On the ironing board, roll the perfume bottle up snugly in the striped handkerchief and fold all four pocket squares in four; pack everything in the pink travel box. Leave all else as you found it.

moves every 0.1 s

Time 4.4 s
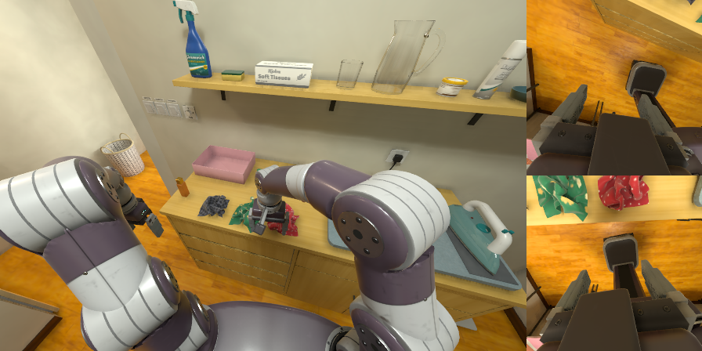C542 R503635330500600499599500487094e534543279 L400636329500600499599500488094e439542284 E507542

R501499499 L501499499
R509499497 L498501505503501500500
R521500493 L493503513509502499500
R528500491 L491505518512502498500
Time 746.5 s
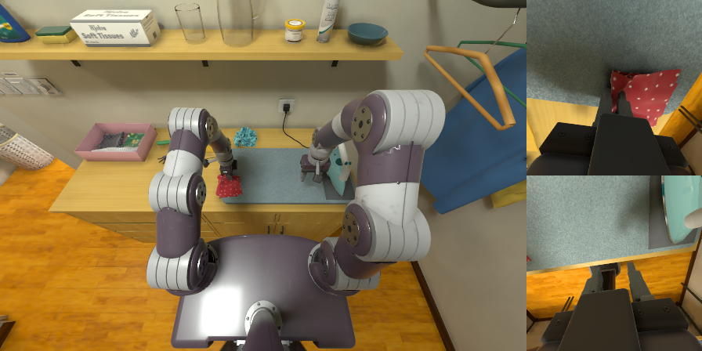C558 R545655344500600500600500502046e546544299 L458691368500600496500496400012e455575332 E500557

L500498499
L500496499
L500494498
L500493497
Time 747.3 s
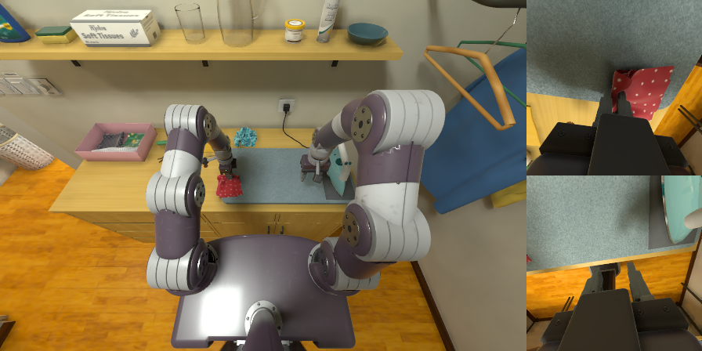C558 R545655344500600500600500502046e546544299 L458687367500600496500496400012e455572330 E500557

hold
hold
hold
L500494498
L500488496501500500500
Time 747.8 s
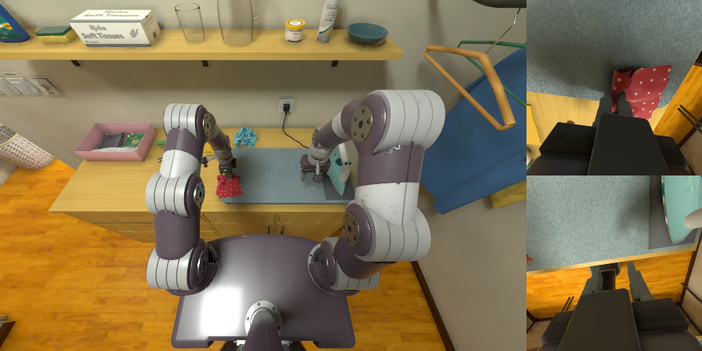C558 R545656344500600500600500502046e546544299 L458686366500600497500497400012e455571330 E500557

L500486495502500500500
L501486494
L501485494501500500500
L501485494502500500500
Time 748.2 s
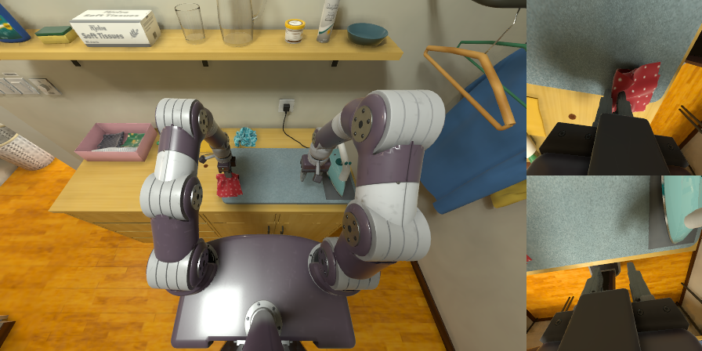C558 R545656344500600500600500502046e546544299 L458680365500600499500499400012e455565326 E500557

L501485492
L502484491
L502483491
L502483490
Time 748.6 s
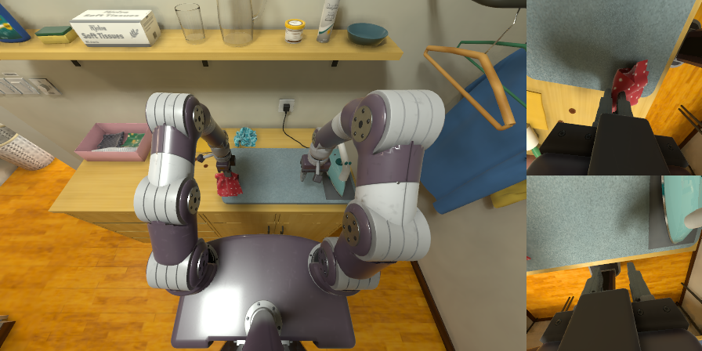C558 R545656344500600500600500502046e546544300 L459673361500600500500500400012e455559322 E500557

L503483491
L503483493
L503483495
L503483496
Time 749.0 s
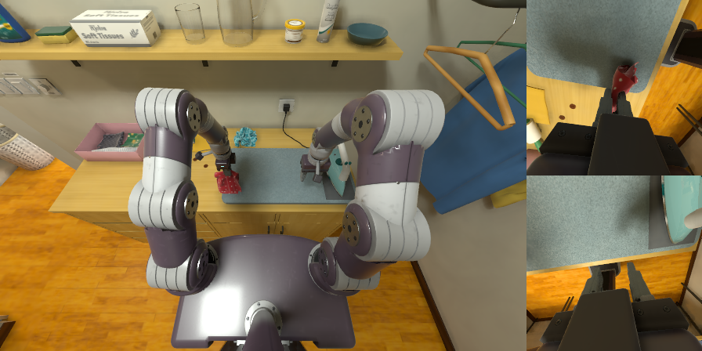C558 R545656344500600500600500502046e546544300 L460666359500600500500500400012e456554317 E500557

L504483497
L504483497
L504484497
L505484498
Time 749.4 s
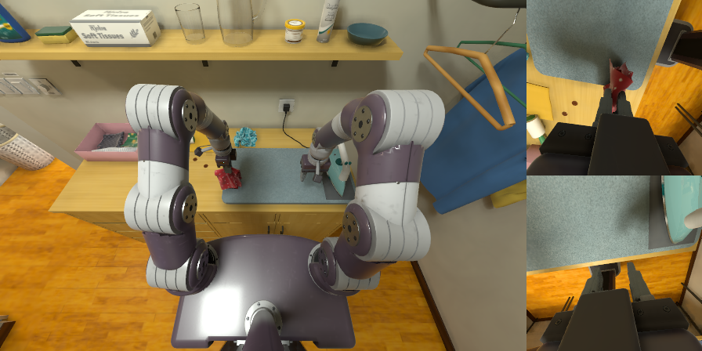C558 R545656344500600500600500502046e546544300 L462659358500600500500500400012e456550312 E500557

L505484498
L505484499
L503490498
hold
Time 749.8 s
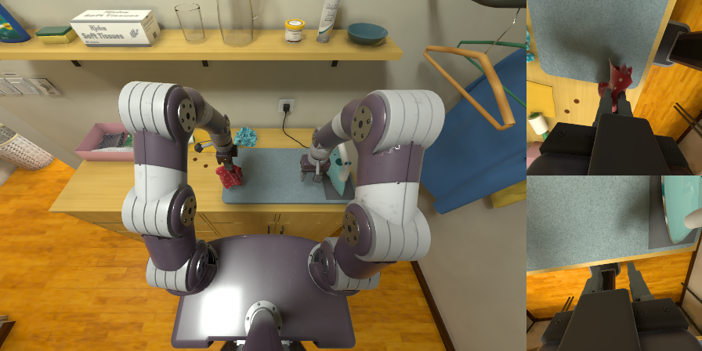C558 R545656344500600500600500502046e546544300 L463654358500600500500500400012e457547309 E500557

hold
hold
hold
hold
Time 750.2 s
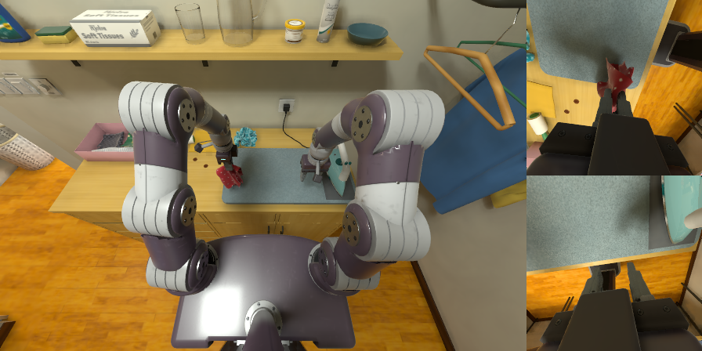C558 R545656344500600500600500502046e546544300 L463654358500600500500500400012e457547309 E500557

L500499499
hold
hold
hold
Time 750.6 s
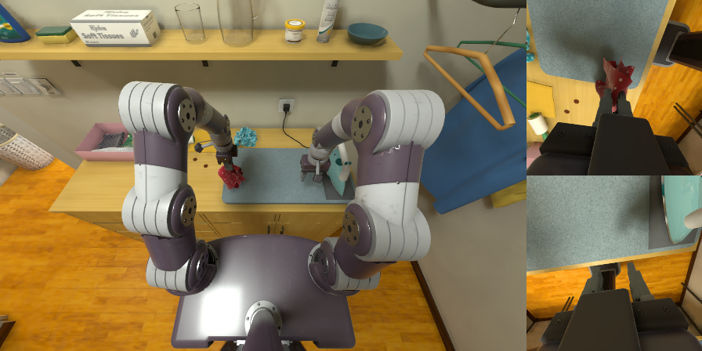C558 R545656344500600500600500502046e546544300 L463654358500600500500500400012e457547309 E500557

hold
hold
hold
hold
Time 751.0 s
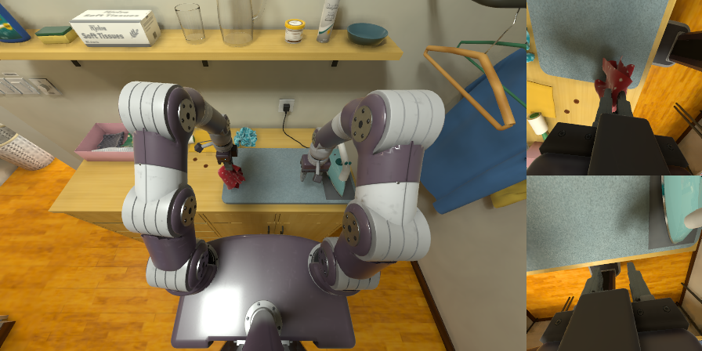C558 R545656344500600500600500502046e546544300 L463654358500600500500500400012e457547309 E500557

hold
hold
hold
L512499492
L525499485
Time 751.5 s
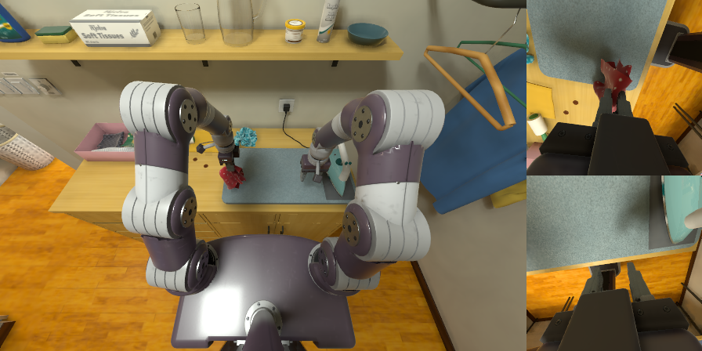C558 R545656344500600500600500502046e546544299 L467654356500600500500500400012e458547308 E500557

L530499484
L528500487
L524500491
L520501494
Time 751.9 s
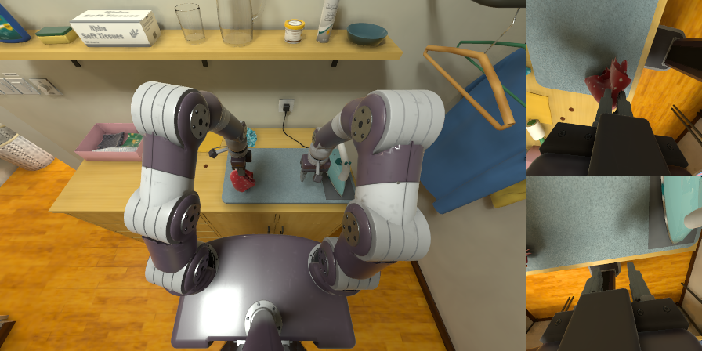C558 R545656344500600500600500502046e545544300 L478654351500600500500500400012e464546306 E500557

L516501496
L512502497
L509504501501500499500
L506508505502500500500
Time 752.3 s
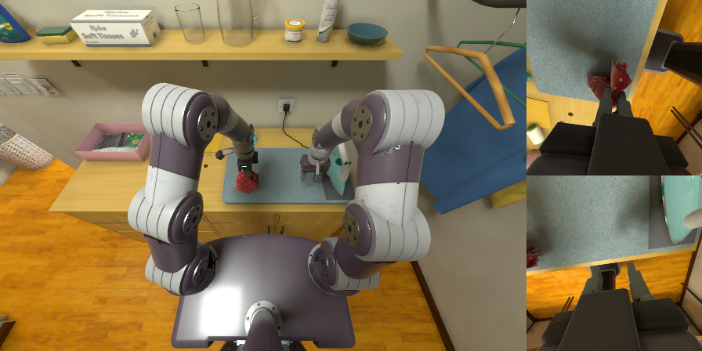C558 R545656344500600500600500502046e545544300 L483656352500600501500501400012e467547307 E500557

L505513510503500500500
L504517514504500500500
L502518516504500500500
L501518516504500500500
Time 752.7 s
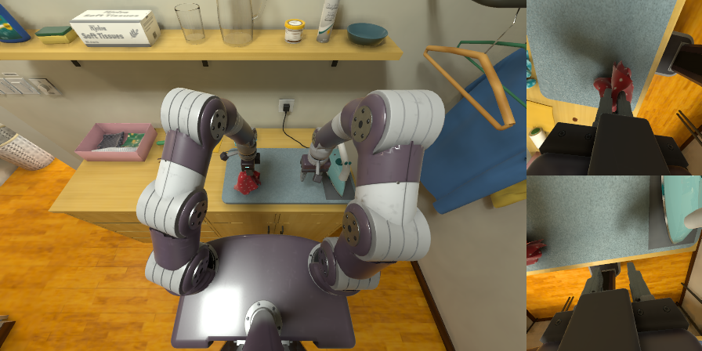C558 R545656344500600500600500502046e545544300 L484664358500600505500505400012e469552312 E500557

L501517516504500500500
L500516516504500500500
L499516516504500500500
L499516517504500499500
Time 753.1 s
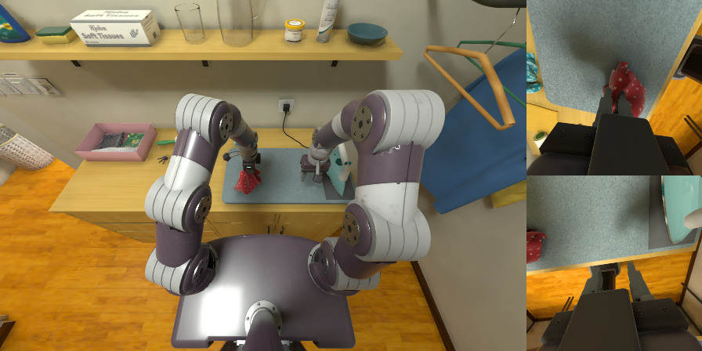C558 R545656344500600500600500502046e545544300 L485671365500599510500510401012e470558318 E500557

L499515517504500500500
L499514517504500500500
L499514515503500500500
L499513515503500500500
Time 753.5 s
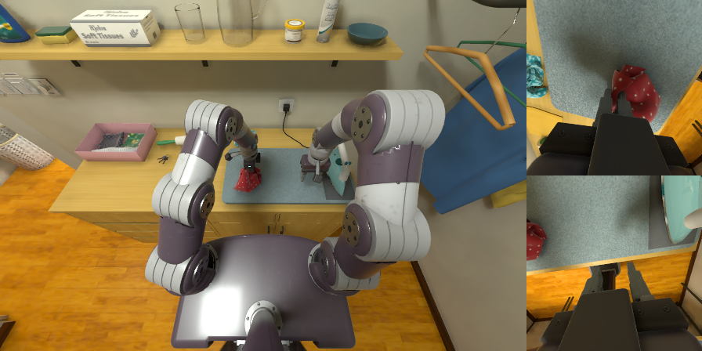C558 R545656344500600500600500502046e545544299 L485678372500599514500514401012e471565323 E500557

L499512515504500500500
L499511514504500500500
L499511514504500500500
L499511514504500500500
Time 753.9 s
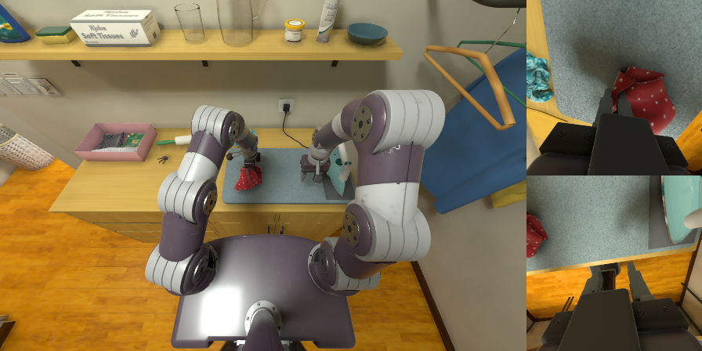C558 R545656344500600500600500502046e545544299 L485683379500598519500519402012e471571327 E500557

L500511515
L500510516503500500500
L499510516503500500500
L499509515503500500500
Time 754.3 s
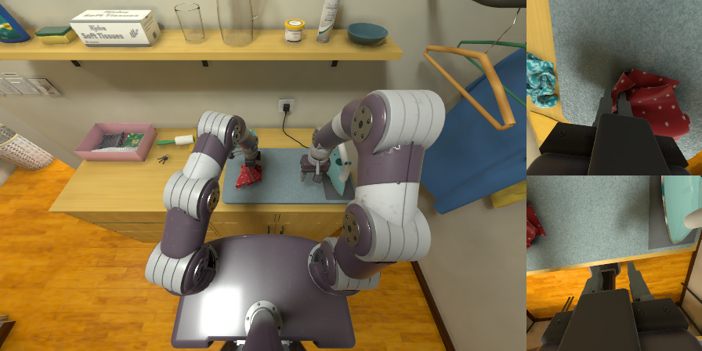C558 R545656344500600500600500502046e545544299 L485688386500597522500522403012e472577330 E500557

L499505509
hold
L500499500
hold
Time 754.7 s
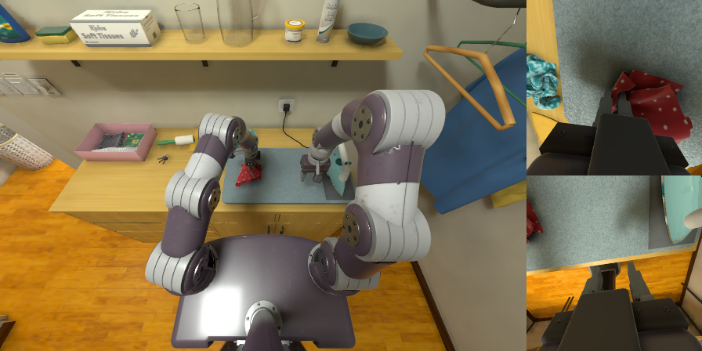C558 R545656344500600500600500502046e545544299 L485689388500597524500524403012e472580331 E500557

hold
L500498501500500500514
L500498503500500500518
L499498504
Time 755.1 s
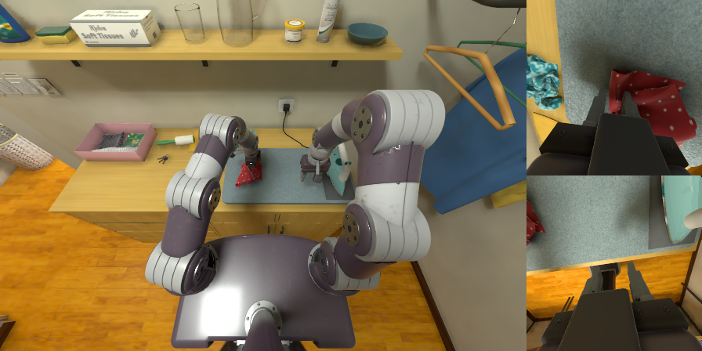C558 R545656344500600500600500502046e545544299 L485689389500597524500524403030e472580332 E500557

L499498503
hold
hold
hold
L500486500499500500500
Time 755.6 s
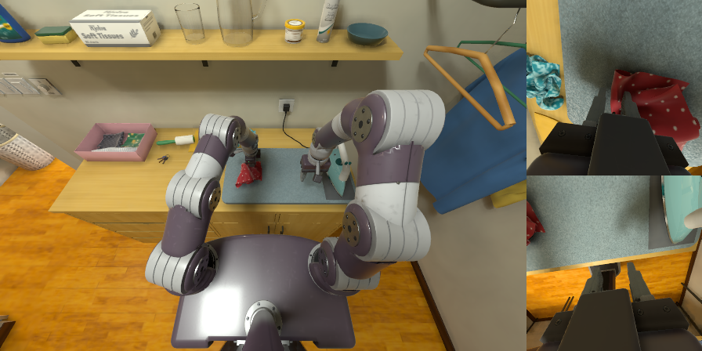C558 R545656344500600500600500502046e545544299 L485689390500597524500524403030e471580332 E500557

L500473500497500500500
L500470500496500499500
L499473498495499499510
L496477496495495499500
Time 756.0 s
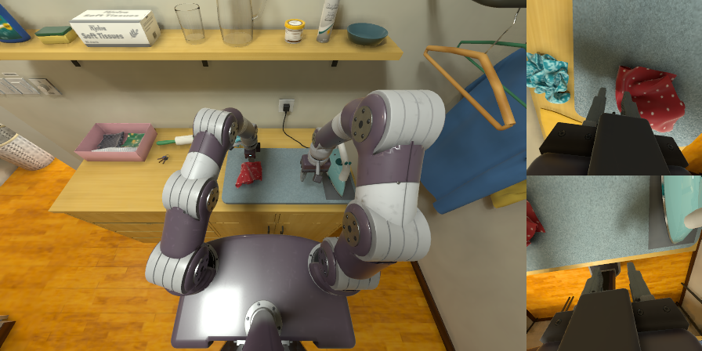C558 R545656344500600500600500502046e545544299 L485678390500598519501519402040e470574330 E500557

L493480493496491499500
L488481488496489499500
L483482483496488499500
L481484480496488499500
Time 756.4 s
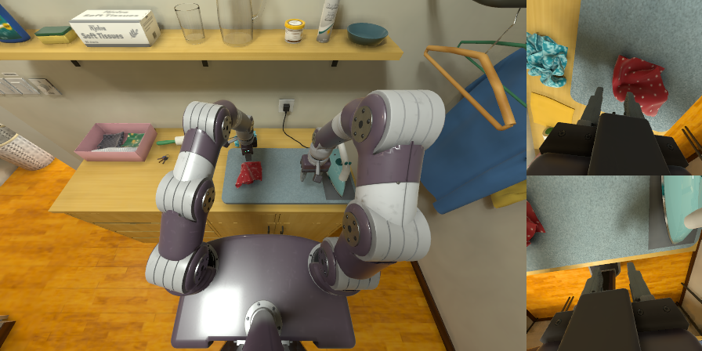C558 R545656344500600500600500502046e545544299 L480670386500599513516513402040e467567326 E500557

L480487479495488498500
L480491479495488498500
L481494479496488499506
L483497479496489500500
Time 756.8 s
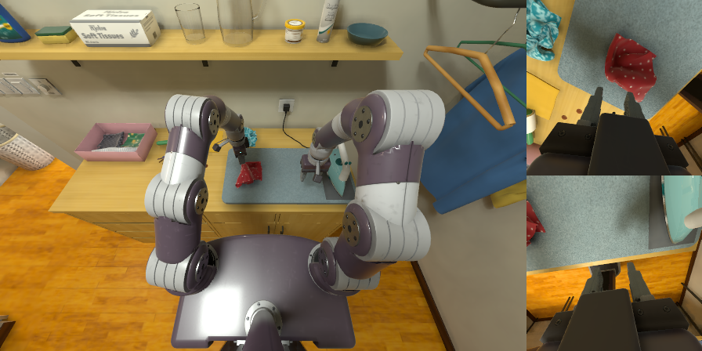C558 R545656344500600500600500502046e546544299 L472666377500600507533507406047e462561323 E500557

L485499480497489500500
L486499480498488500500
L486499479498488500500
L486500478498489499500
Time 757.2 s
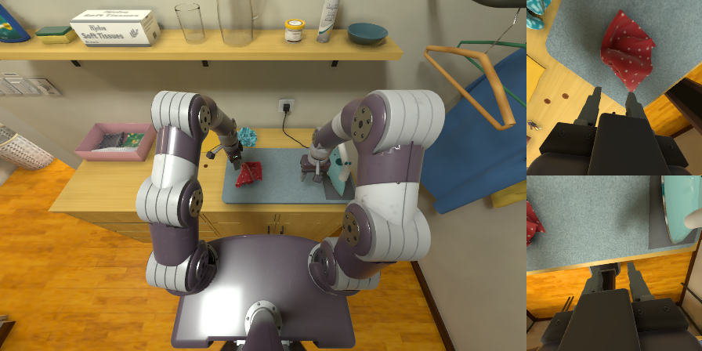C558 R545656344500600500600500502046e546544299 L466666369500600504549504413046e459557320 E500557

L487500477498489499500
L488499477498488500500
L489499479497489500500
L493499486498493500500
